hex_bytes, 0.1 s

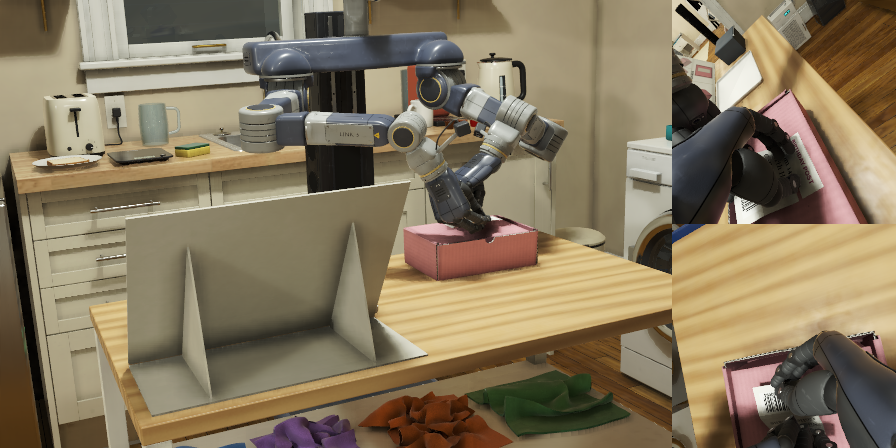R 277 387 1620, 67 53 52, -1 71 -70, 0, tips 14 47 123, 23 52 124, 6 54 125, -10 43 56, -22 42 50. L 254 403 1693, 0 100 0, 93 0 36, 23, tips 15 -28 125, 24 -65 125, 6 -66 125, -10 -40 66, -22 -39 59. Base. Camera 494, -1 23 97, 100 5 0

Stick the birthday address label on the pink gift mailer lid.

800800800800800800FFF8007EF80F8008008008008008008008008008008008007F67FF816800800800C2A800800800800800800800800800800800800800800800800800800
